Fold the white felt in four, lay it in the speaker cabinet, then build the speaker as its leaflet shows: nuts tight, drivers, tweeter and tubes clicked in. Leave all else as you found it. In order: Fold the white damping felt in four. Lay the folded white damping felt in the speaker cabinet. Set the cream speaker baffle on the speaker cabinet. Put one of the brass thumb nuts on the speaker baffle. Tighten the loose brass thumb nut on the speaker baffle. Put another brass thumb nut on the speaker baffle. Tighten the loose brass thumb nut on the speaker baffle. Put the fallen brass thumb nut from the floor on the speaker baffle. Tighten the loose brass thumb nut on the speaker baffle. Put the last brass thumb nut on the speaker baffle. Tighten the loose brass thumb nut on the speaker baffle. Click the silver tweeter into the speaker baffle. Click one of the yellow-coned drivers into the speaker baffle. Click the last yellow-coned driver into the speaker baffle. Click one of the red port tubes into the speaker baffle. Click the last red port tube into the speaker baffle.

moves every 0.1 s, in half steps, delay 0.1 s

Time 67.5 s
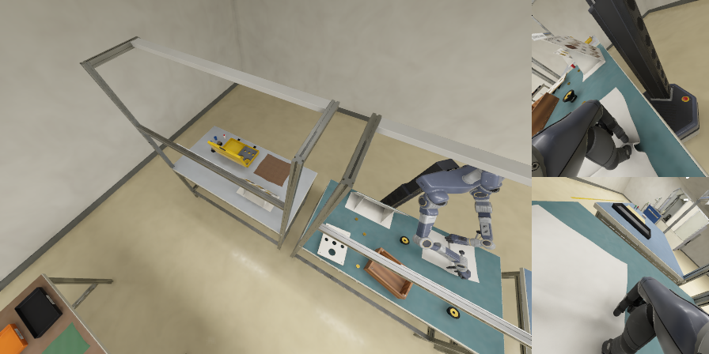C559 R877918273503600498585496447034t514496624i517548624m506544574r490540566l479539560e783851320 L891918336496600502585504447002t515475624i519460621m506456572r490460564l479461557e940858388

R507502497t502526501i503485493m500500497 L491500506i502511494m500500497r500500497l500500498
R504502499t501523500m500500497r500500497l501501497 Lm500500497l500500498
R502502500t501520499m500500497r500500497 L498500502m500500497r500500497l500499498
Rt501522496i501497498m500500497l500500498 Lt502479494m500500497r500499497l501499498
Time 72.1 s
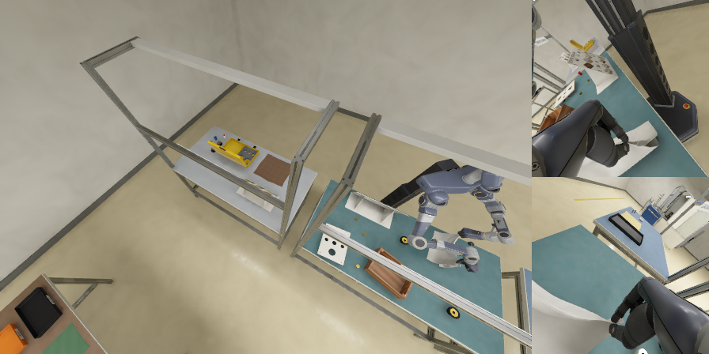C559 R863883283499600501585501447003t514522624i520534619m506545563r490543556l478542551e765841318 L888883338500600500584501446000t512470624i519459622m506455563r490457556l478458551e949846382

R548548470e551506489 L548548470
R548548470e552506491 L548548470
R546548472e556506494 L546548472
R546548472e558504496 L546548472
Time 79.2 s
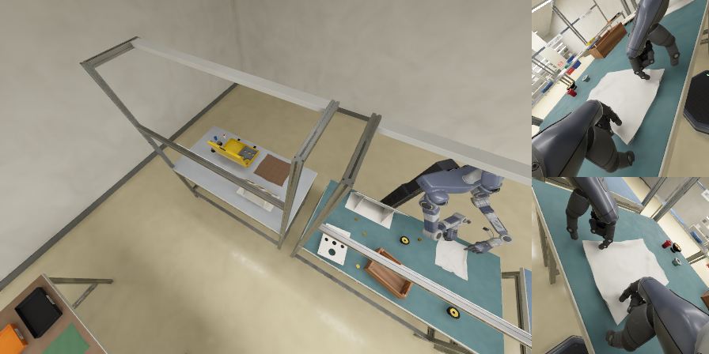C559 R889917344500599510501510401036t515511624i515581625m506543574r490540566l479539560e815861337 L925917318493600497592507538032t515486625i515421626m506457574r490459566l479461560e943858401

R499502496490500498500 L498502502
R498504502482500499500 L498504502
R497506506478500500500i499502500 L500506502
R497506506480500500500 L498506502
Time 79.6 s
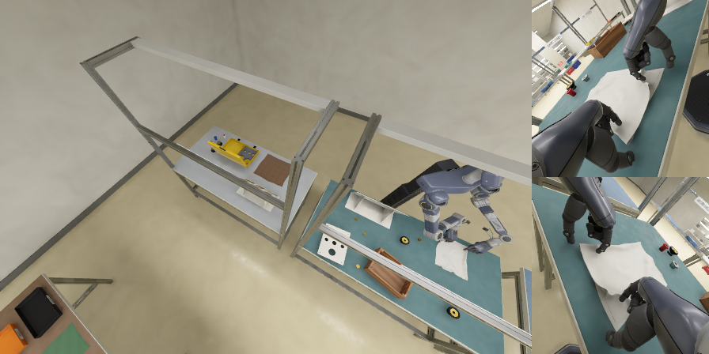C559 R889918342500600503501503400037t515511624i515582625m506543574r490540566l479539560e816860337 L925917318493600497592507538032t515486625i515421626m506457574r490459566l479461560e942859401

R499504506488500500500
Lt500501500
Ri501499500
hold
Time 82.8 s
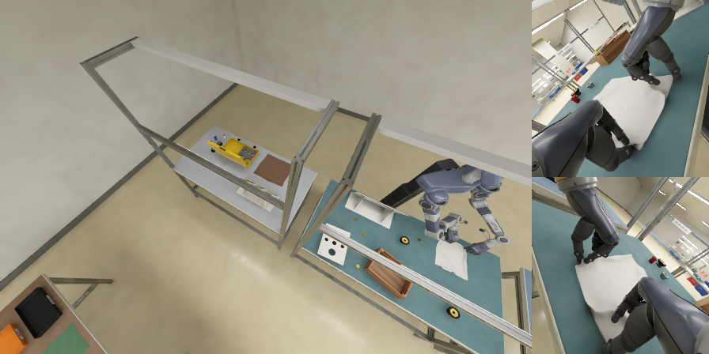C559 R889917334501599485502485401030t514494624i520533617m506544571r490540563l479539556e817859337 L917918315485599493591517538001t515477624i519464620m506457565r490459558l479459553e940861399

R495510485i500501501m500500497r500500497l500500498 L491502496t502481495r499499499l500499499
R495510483i500501501m500500497r500500497l500500498 L491500496m500499499l500499499
R495508485m500500497r500501497l500501498 Lm500499499
R494508487m500500497l500501498 Lr500499499
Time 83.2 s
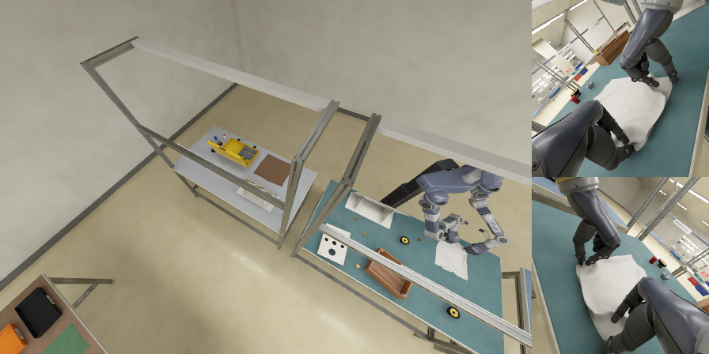C559 R889917333501599486502486401027t514497625i520534618m506544567r490540559l479539554e817859336 L915918315485599493591517538001t515476624i519464620m506455563r490458557l478458551e940861399

R496508489t501522500i500498499m500500497
R496508491m500501498r499501499l500501499e509494498
Rt502521500m500501498l500501499e507494497 L498500500500498500500
Rt502519500i501498499m500501499r500501499l500501499
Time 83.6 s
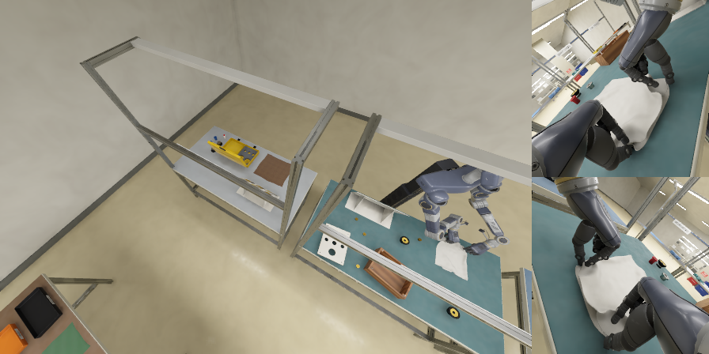C559 R889917332501599485502485401020t514504625i520532617m506544564r490541557l478541552e817859336 L915918315485599493591517538002t515476624i519463620m506455563r490457556l478458551e939861399

Rt502519499i501497498r500501499l500501499
Ri501498499r500501499
Rt502528496r500501499
Rr500501499
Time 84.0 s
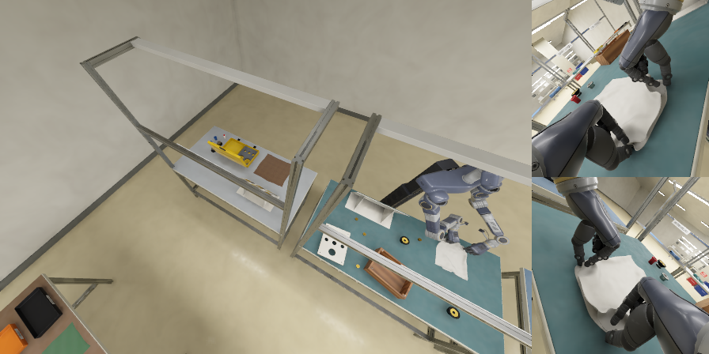C559 R889917332501599485502485401011t515511625i521530616m506545563r490542556l478542551e817858335 L915918315485599493591517539002t515476624i519463620m506455563r490457556l478458551e939861399

hold
hold
R496500499498500502500
Rt501510498
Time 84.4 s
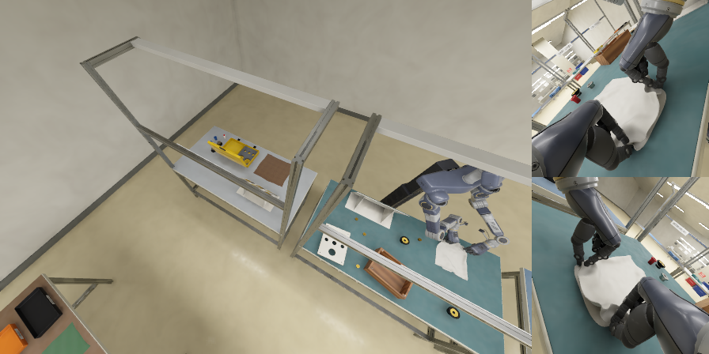C559 R889918331501599483501483401000t515525623i520532617m506545563r490543556l478542551e818858336 L915918314485599493591517539002t515476624i519463620m506455563r490457556l478458551e939861399

R498494500t502511497 L498492502
R498484500 L498482502
R498472500504500499500 L498472502503500496500
R498466500513500498500t502510498 L496466501504500489500
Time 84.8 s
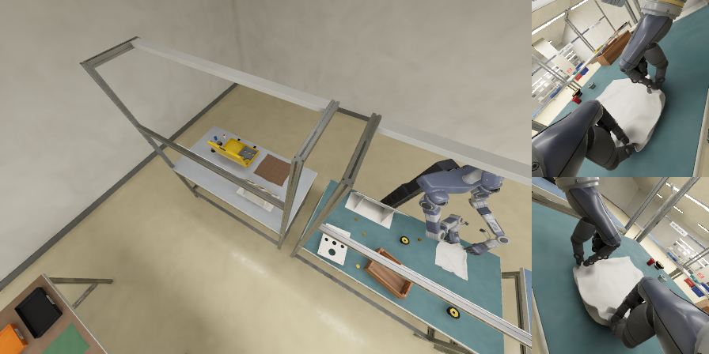C559 R889916331500599483502483401000t514526623i520532618m506545563r490543556l478542551e818858335 L915915314485599493591516539002t515476624i519463620m506455563r490457556l478458551e940861400

R498466500520500500500 L494466501508500481500
R496468497522500500500t501502502i497515507m500499511r500497511l501497509 L494468501510500479500
R498476498518500501500t501508501 L496476499507500483500e523476486
R498488500 L496488499
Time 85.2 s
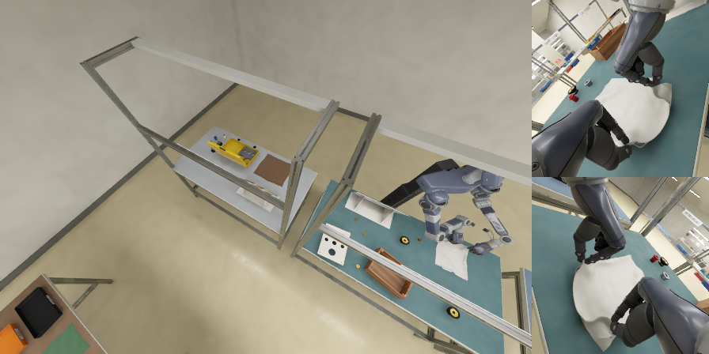C559 R889909331500600497501497400000t514527624i519538621m506543568r490540561l479540555e815857332 L915908315498600499592502539002t515476624i519463620m506455563r490457556l478458551e943857399

Rt501509500i499504502m500500503 L498496502
Rt500507500i499504501
Rt500506500
Rt500506500
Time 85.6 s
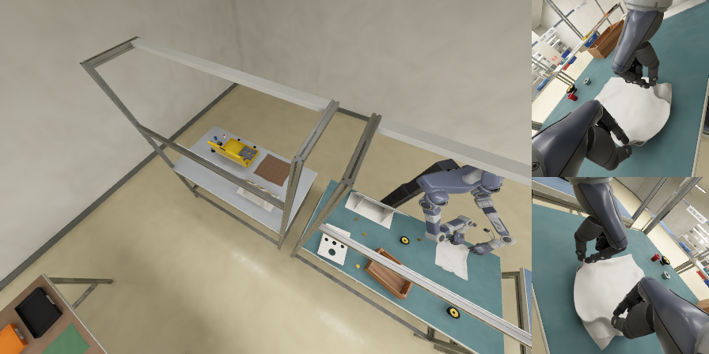C559 R889908331500600500501500400000t515535625i517548624m506543574r490540566l479539560e815856332 L915908314500600500592500539002t515476624i519463620m506455563r490457556l478458551e945855398

Rt501507500
Rt501504499i500501500
Rt501503499i500502501r500500499
hold
Ri500501500
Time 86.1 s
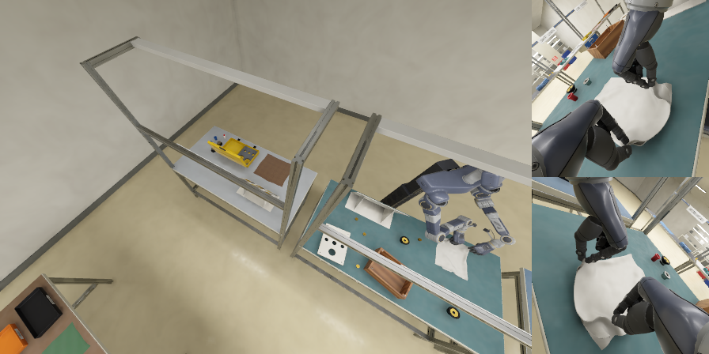C559 R889908331500600500501500400000t515537625i517549625m506543574r490540566l479539560e815857332 L915908314500600500592500539002t515476624i519463620m506455563r490457556l478458551e945856398

Rt500506498i500497499m500500499l500500499
Rm500500498r500501498l500501498
Rt501504499i499500500
Rt501505499i500498500l500500499
Rt501506499i500496499m500500499
Rt501506498m500500498r500500498l500500499 L498500502
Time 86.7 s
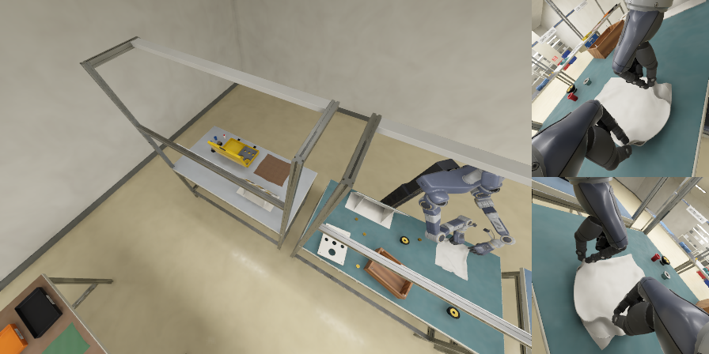C559 R889908331500600500501500400000t514539625i517550625m506543572r490541564l479540558e815857332 L915908314500600500592500539002t515476624i519463620m506455563r490457556l478458551e945856398

R496498501m500500497l500501498
Rr500500498
Ri501496499m500500498l501500498
Rt501504499r500501499
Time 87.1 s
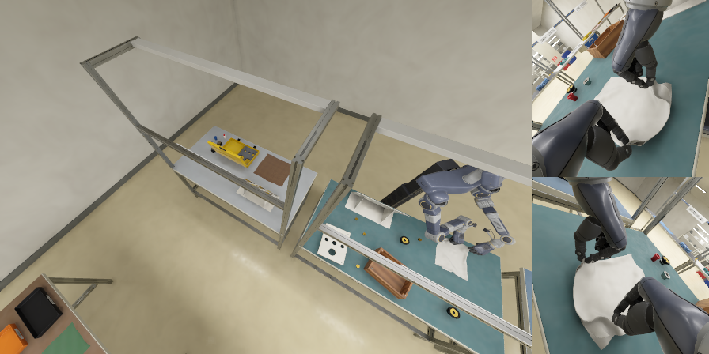C559 R889908331500600500501500400000t514540624i517551625m506544569r490541562l478540556e814857332 L915908314500600500592500539002t515476624i519463620m506455563r490457556l478458551e945856398

hold
R497502506t501498500i500503501m500500501l500500501
R496504511t500485500i498518502m500500504r500500502
R495506513498500500500t500475500i498526501m500500505r499500503l500500503
R495504513496500499500t500477500i498526500m500500505
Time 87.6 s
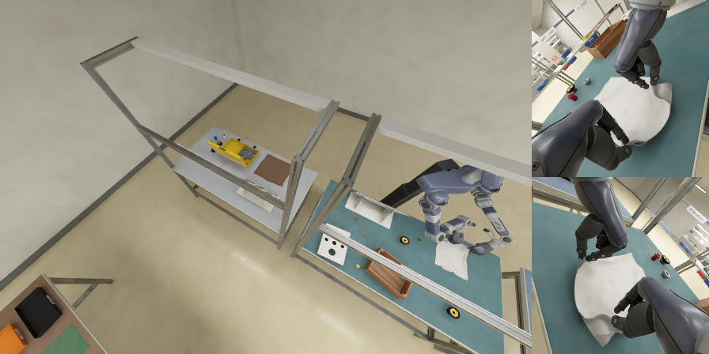C559 R888909332500600499501499400004t515532625i516559627m506543571r490541562l479540556e814857332 L915908314500600500592500539002t515476624i519463620m506455563r490457556l478458551e945856398

R495504513496500499500i499517497r500500502
R495506513m500500501r500500502l500500502
R495506513496500499500t500499500i500502499
R495504513r500499501
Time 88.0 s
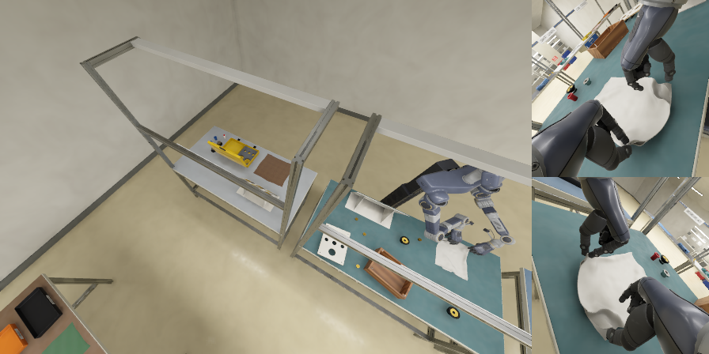C559 R888910335500600497502497400033t515513625i515580625m506543575r490541565l479540559e815858333 L915908314500600500592500539002t515476624i519463620m506455563r490457556l478458551e945856398

R495504513498500500500l500499500
R495506513498500500500
R495506513496500499500
R496506511
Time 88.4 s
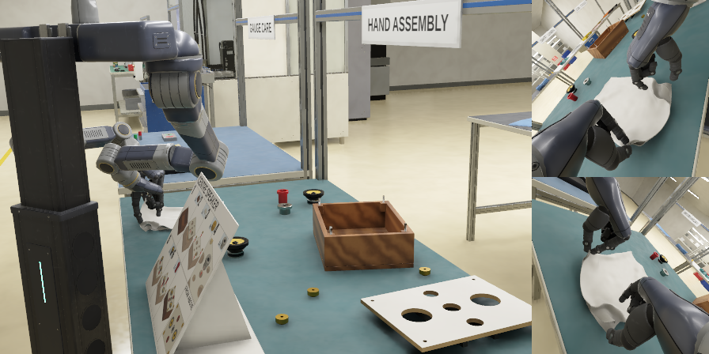C514 R404638695503600504569495572033t515514625i515580625m506543574r490540566l478539559e457586646 L401635731500600500407500537002t515476624i519463620m506455563r490457556l478458551e321583692

R496508491502500499500
R497514492
R498518494
R499520496
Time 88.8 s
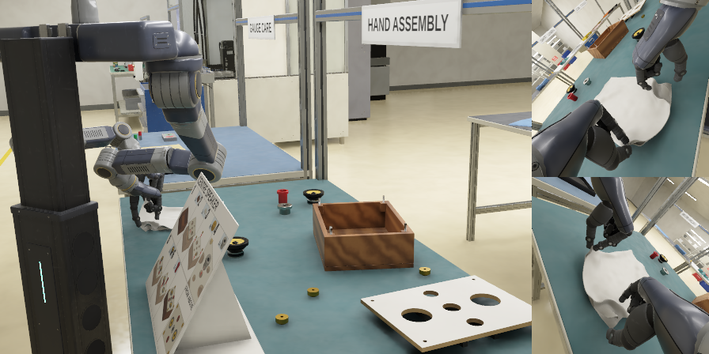C514 R403641694504600505569494572033t515514625i515580625m506543574r490540566l478539559e456587645 L401635731500600500407500537002t515476624i519463620m506455563r490457556l478458551e321583692

R501520497
R501518497502500499500
R501512497
hold
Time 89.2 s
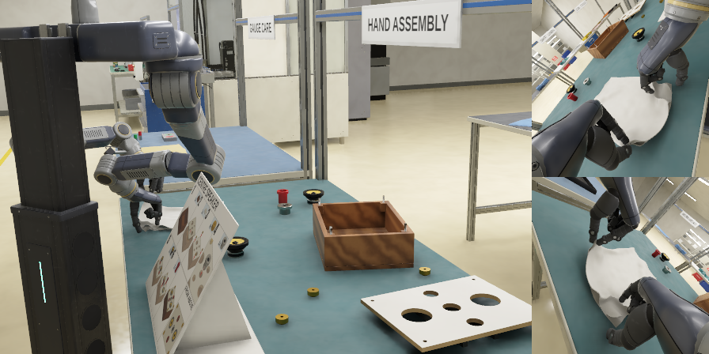C514 R403645694505600506569493572033t514514625i515580625m506543574r490540566l478539559e455588644 L401635731500600500407500537002t515476624i519463620m506455563r490457556l478458551e321583692

Rt501500500
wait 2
R504504499t501503500i500497500e502494506
R507504503t501505500i500495500
R508502504i500495500
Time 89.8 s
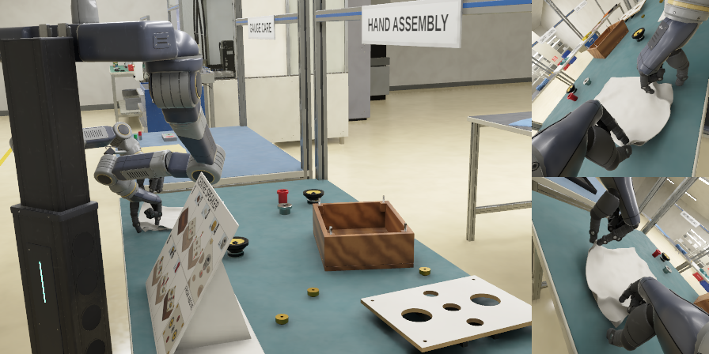C514 R403645694504600505569493572033t514514624i515579625m506543574r490540566l478539559e456588645 L401635731500600500407500537002t515476624i519463620m506455563r490457556l478458551e321583692

R509502503502502496500t501505500i500495500
R509502506i500495500
R509504506503500498500i500495500
R509504506503500498500i500495500
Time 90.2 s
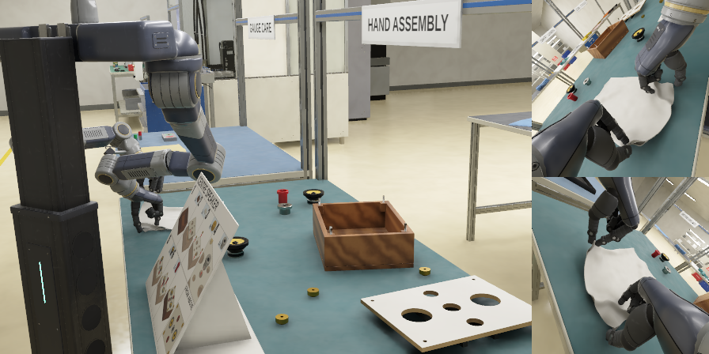C514 R404645694505600505569493572032t514511625i515573626m506543574r490540566l478539559e456587645 L400635731501600500407500537002t515476624i519463620m506455563r490457556l478458551e321583692

R509504503502500496500t501506500i500494500
R511504505504500495500i500494500
R512504507t501507500i500494500
R512504507504502495500t500501500i500494500
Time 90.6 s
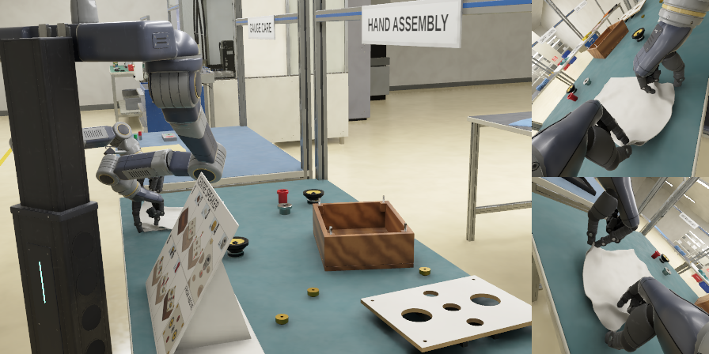C514 R405645695506600506568492572032t515508625i515567626m506543574r490540566l478539559e456587645 L400635731501600500407500537002t515476624i519463620m506455563r490457556l478458551e321583692

R511504505506502494500i501494500
R511504505507500493500t501502500i501494500
R509504503507500493500t501503500i501494500
R509504503507502493500t500503500i500494500
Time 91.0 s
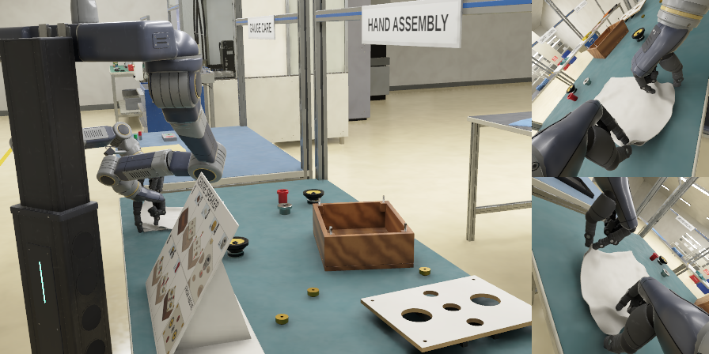C514 R406645697508599509568488572035t514502624i516560626m506543574r490540566l478539559e457587645 L401635731500600500407500537002t515476624i519463620m506455563r490457556l478458551e321583692

R508504504i500494500
R509506506506500494500t501503500i501494499
R512506507504500495500i501493498
R513506505i500497499
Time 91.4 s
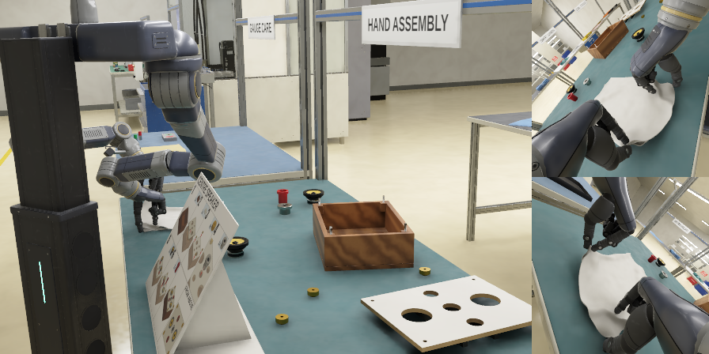C514 R407644697510599511568485572035t514498624i516553626m506543574r490540566l478539559e456587646 L400635731501600500407500537002t515476624i519463620m506455563r490457556l478458551e321583692

R512506507t501513501i501493497m500500499r500500499
R512506507t501521501i503487495m500500497r500500497l501501497
R512506507t501526500i503483492
R512506507i501488494m500500497r500500497
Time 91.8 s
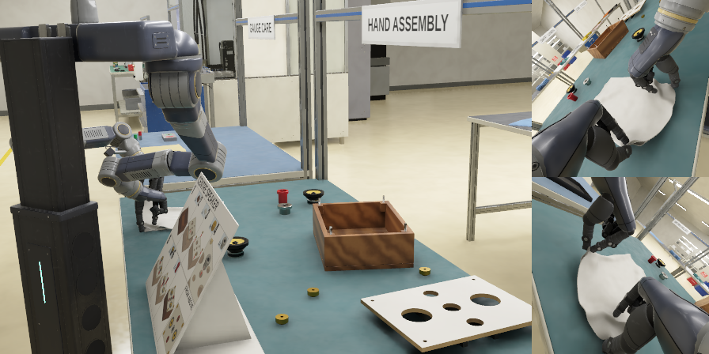C514 R408644698510599511568485572030t515498624i519544623m506543573r490540565l478539559e457587646 L400635731500600500407500537002t515476624i519463620m506455563r490457556l478458551e321583692

R512506507t501525498i500492496m500500497r500500497l501501498
R511504505t501520497i501496498m500500497l501501498
R509502503t502519496m500500497r500500497l500500498
R509500503m500500497r500501497l500500498
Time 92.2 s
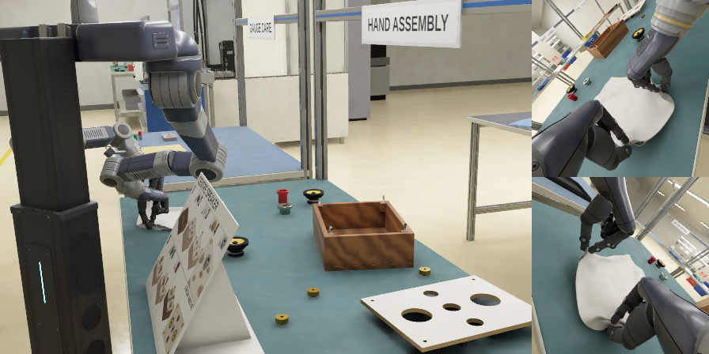C514 R409644700510599512568484572005t515518624i520532618m506543569r490540561l479540555e457587646 L401635731500600500407500537002t515476624i519463620m506455563r490457556l478458551e321583692

R509500503t501517497m500500497l500500498
Rt501517496m500500497r500501498l500501498
Rt502518496m500500497r500501498l500501498
R502500499t502518496i501495497m500501498
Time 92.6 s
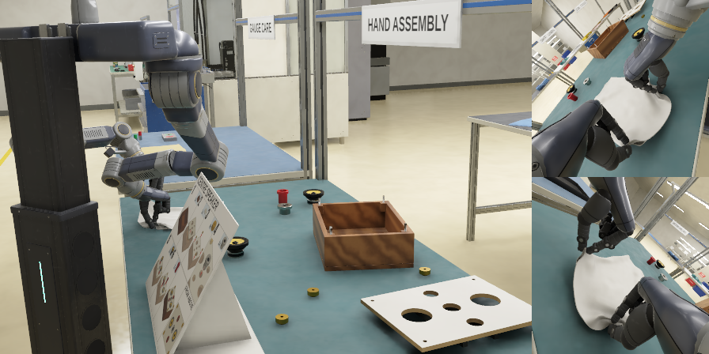C514 R410645701511599512568484571003t515520624i520534618m506543566r490541558l479541553e458586646 L400635731500600500407500537002t515476624i519463620m506455563r490457556l478458551e321583692

R502500499m500501498r500501499l500501499
Rt502518496m500501499r499501499
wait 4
R502492499
R502484499
R501482497
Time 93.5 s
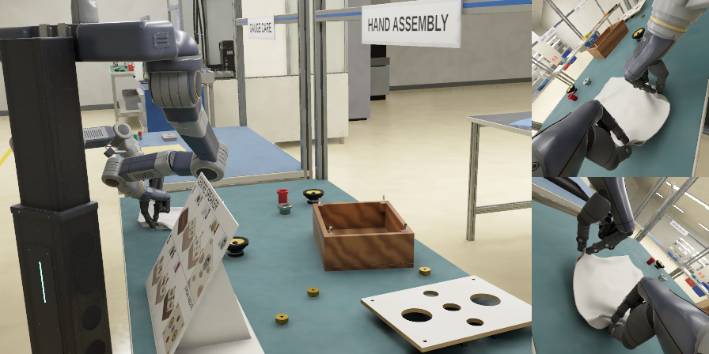C514 R410644701511599512568483571003t514521624i520534619m506545563r489542556l478542551e458586646 L400635731500600500407500537002t515476624i519463620m506455563r490457556l478458551e321583692

R501482497498500501500
R502476499493500507500
R503472501487500513500e517488508
R503472501486500515500
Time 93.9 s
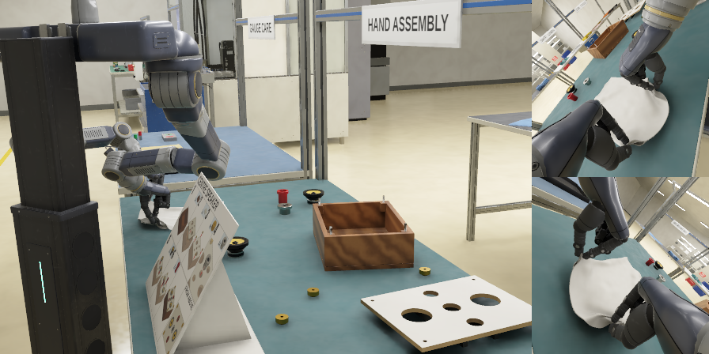C514 R411640701509599510568487572003t514522624i520535619m506545563r489542556l478542551e459586646 L400635731500600500407500537002t515476624i519463620m506455563r490457556l478458551e321583692

R503476501486500515500
R502484499
R501494497497500502500
hold
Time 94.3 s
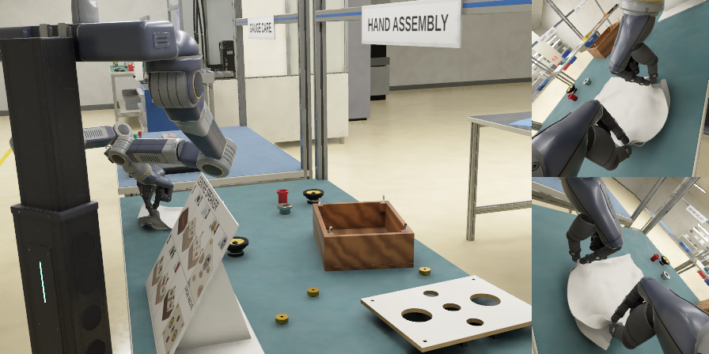C514 R411635701500600501569500572003t514522624i520535619m506545563r489542556l478542551e463584647 L401635731500600500407500537002t515476624i519463620m506455563r490457556l478458551e321583692

hold
hold
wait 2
R503500498
hold
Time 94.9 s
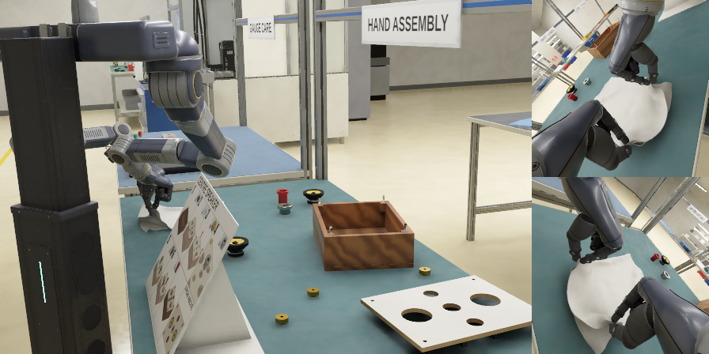C514 R411635701500600500569500572002t513522624i520535619m506545563r489542556l478542551e462584647 L401635731500600500407500537002t515476624i519463620m506455563r490457556l478458551e321583692

hold
hold
R501516497502500499500
R499534496503500498500
R499538496503500498500
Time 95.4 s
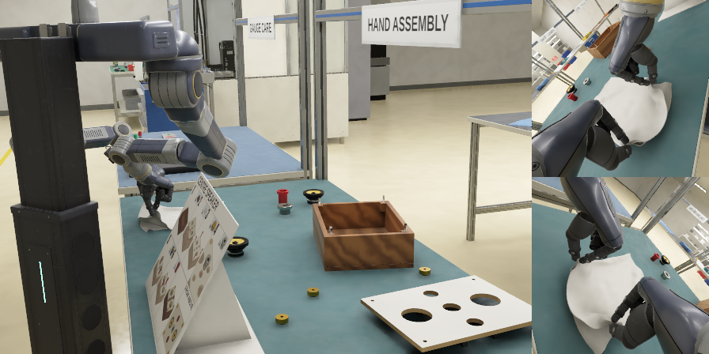C514 R411637701500600500569499572002t513522624i520535619m506545563r489542556l478542551e462584646 L401635731500600500407500537002t515476624i519463620m506455563r490457556l478458551e321583692

R501534497503500498500
R501520497503500498500
hold
hold
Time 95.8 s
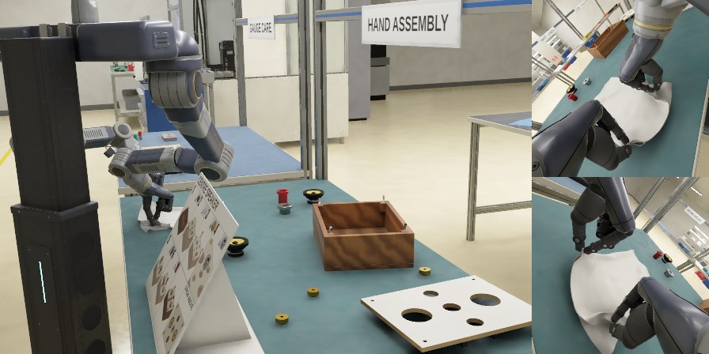C514 R411644701502600503569497572002t513523624i520535619m506545563r489542556l478542551e461586645 L401635731500600500407500537002t515476624i519463620m506455563r490457556l478458551e321583692

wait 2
Rt500493501i500504502
Rt499488500
Rt498489502
Rt498491501i500504501
Rt498494501i500504501
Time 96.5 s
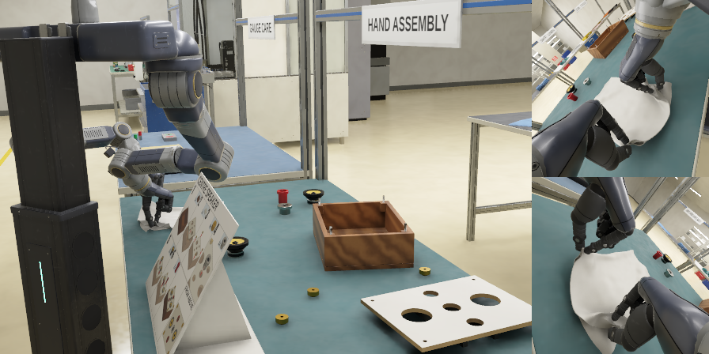C514 R411644701502600503569496572013t512513624i519539621m506545563r489542556l478542551e461586645 L401635731500600500407500537002t515476624i519463620m506455563r490457556l478458551e321583692

Rt498492500
Rt499492500i501504501
Rt499492499i501504501
Rt499492499
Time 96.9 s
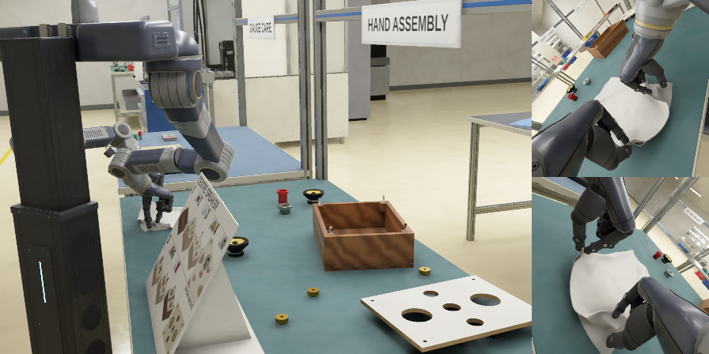C514 R411644701502600503569496572025t510504625i520543622m506545563r489542556l478542551e461586645 L401635731500600500407500537002t515476624i519463620m506455563r490457556l478458551e321583692

Rt499492499i500504501
Rt499493499i500505501
Rt499493498i500505501
Rt499493498i501506502r500501500
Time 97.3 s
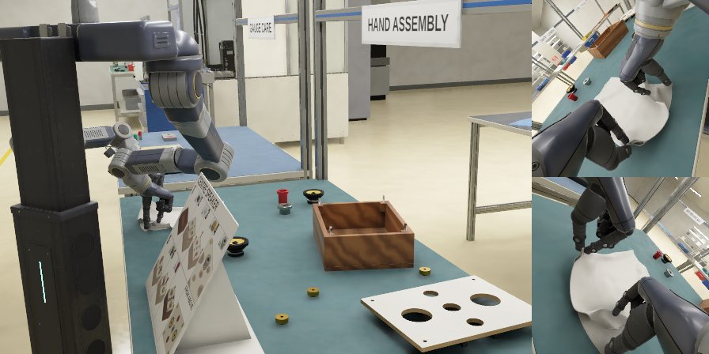C514 R411644701502600503569496572037t509494624i520547623m506545563r489542556l478542551e461586645 L401635731500600500407500537002t515476624i519463620m506455563r490457556l478458551e321583692

Ri500506502
Ri501505502
hold
Rt509498500i500501500
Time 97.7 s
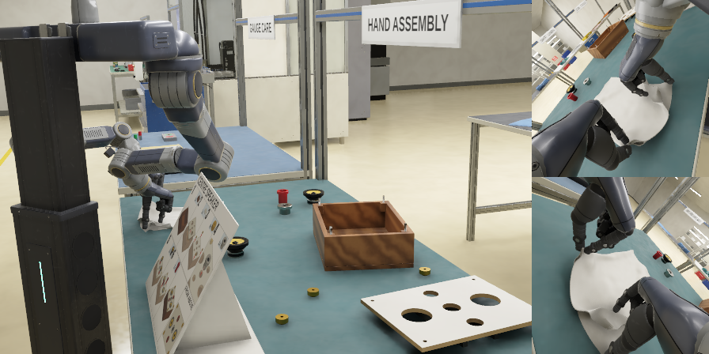C514 R411644701502600503569496572048t508487622i521555625m506545563r490543556l478542551e461586645 L401635731500600500407500537002t515476624i519463620m506455563r490457556l478458551e321583692

hold
Rt509499500
Rt508499500
Rt508499500
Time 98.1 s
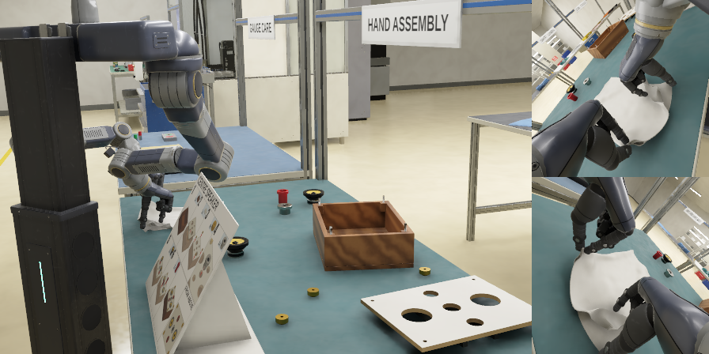C514 R411644701502600503569496572049t517486622i521556625m506545563r490543556l478542551e461586645 L401635731500600500407500537002t515476624i519463620m506455563r490457556l478458551e321583692

hold
hold
hold
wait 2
R496502491503500498500
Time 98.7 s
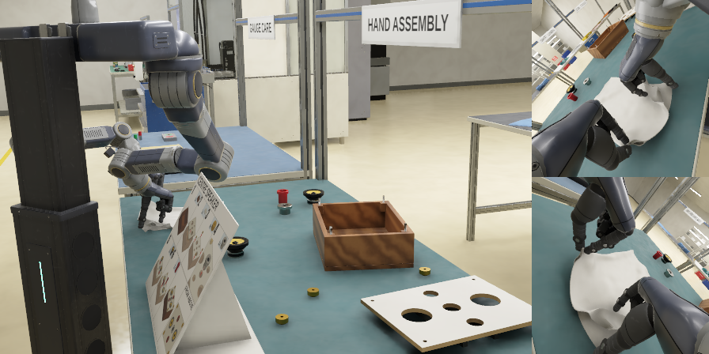C514 R411644701502600503569496572050t524485622i521556625m506545563r490543556l478542551e461586645 L401635731500600500407500537002t515476624i519463620m506455563r490457556l478458551e321583692

R492506484505500497500
R494510485
R499510491502500499500e498498504
R499508496e497496507
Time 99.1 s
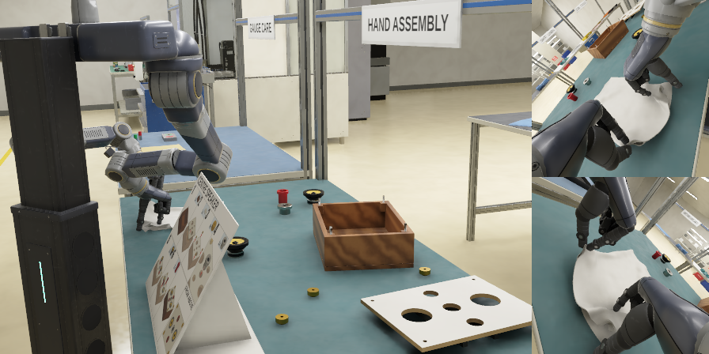C514 R410645699504600505569494572050t524485622i521556625m506545563r490543556l478542551e460587644 L400635731500600500407500537002t515476624i519463620m506455563r490457556l478458551e321583692

R499506496499500498500
hold
hold
Rt498508502
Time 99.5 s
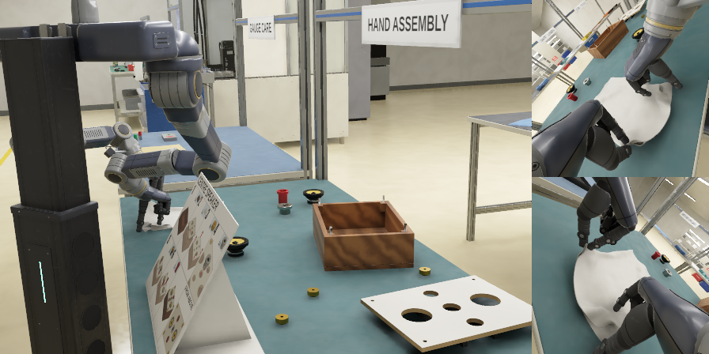C514 R410645699505600506569493572050t524485622i521556625m506545563r490543556l478542551e459587645 L401635731500600500407500537002t515476624i519463620m506455563r490457556l478458551e321583692

Rt497518504
Rt492520504
Rt490523503
Rt487524501
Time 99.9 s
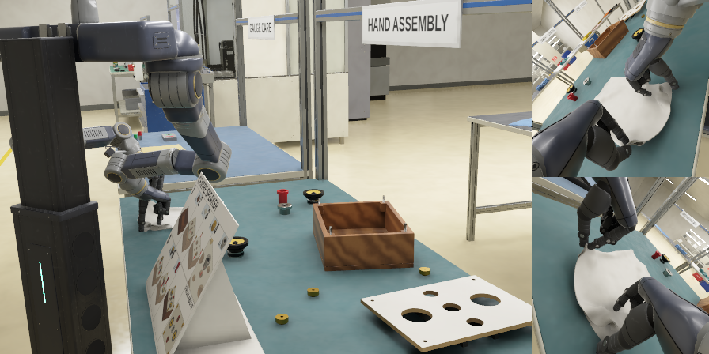C514 R409645699504600505569493572041t521495625i521557625m506545563r490543556l478542551e460587645 L400635731500600500407500537002t515476624i519463620m506455563r490457556l478458551e321583692

Rt489524501
Rt493523500
R508508497t501522499
Rt505521498
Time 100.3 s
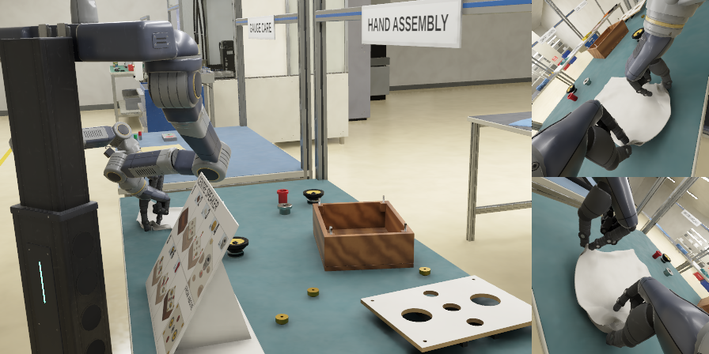C514 R409645699504600504569494572026t512509626i521556625m506545563r490543556l478542551e459587645 L400635731501600500407500537002t515476624i519463620m506455563r490457556l478458551e321583692

hold
hold
Rt504516499
hold
hold
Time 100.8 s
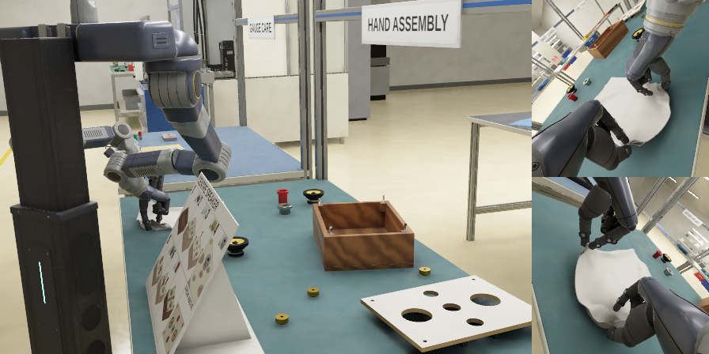C514 R409645698503600504569495573020t514515626i521556625m506545563r490543556l478542551e460587645 L400635731501600500407500537001t515476624i519463620m506455563r490457556l478458551e321583692

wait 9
R507508503500502500500
R508506504497502502500
hold
R506506501500500500500t503510498 Lt502482495
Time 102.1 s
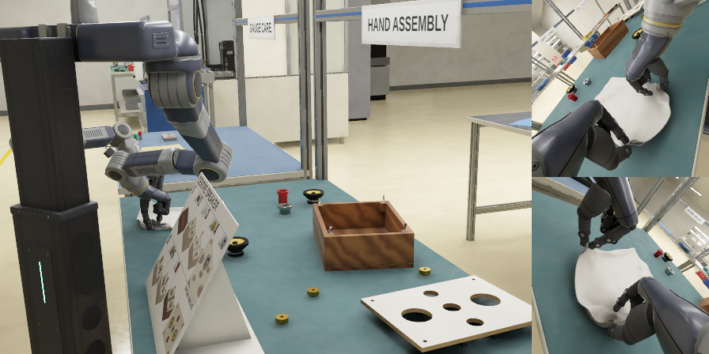C514 R409645698502600502569497572014t515521626i521555625m506545563r490543556l478542551e460587645 L400635731500600500407500537001t515476624i519463620m506455563r490457556l478458551e321583692

R503504498t503511498
Rt503513497
Rt502509498
hold
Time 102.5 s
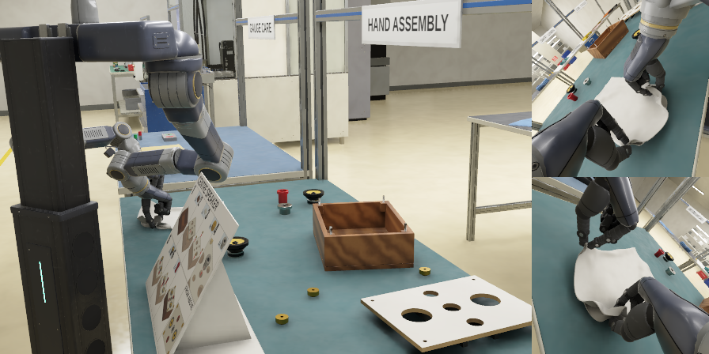C514 R410645699501600502569498572002t518532624i521554624m506545563r490543556l478542551e461587645 L400635731500600500407500537001t515476624i519463620m506455563r490457556l478458551e321583692

Rt499504499
Rt502511498
Rt505515495
hold
Rt505515495
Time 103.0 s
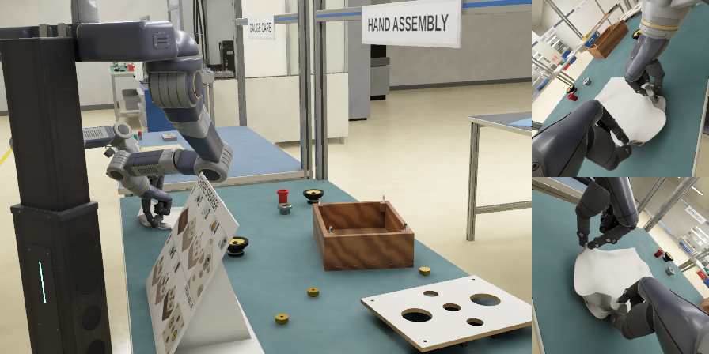C514 R410645699502600502569497572000t519538623i521555625m506545563r490543556l478542551e461587645 L400635731500600500407500537001t515476624i519463620m506455563r490457556l478458551e321583692

hold
Rt504514495
Rt504515494
Rt504515494
Rt504515494
Rt504515494
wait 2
R503498498
R503492498
